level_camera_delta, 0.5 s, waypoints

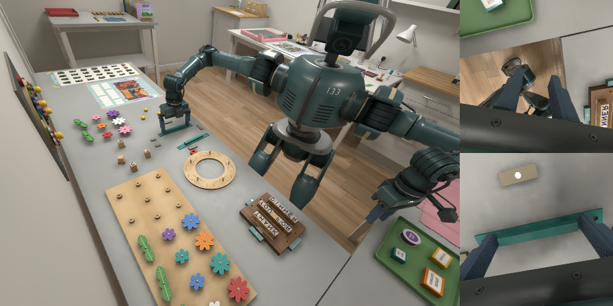R -174 581 795, 0 100 1, 77 0 64, 110. L 475 470 318, 0 100 -1, -97 0 -26, 34. Base. Camera 598, 9 66 74, 99 -13 0

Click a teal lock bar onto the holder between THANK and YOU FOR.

R500500500500500500482 L500500500 B500500500
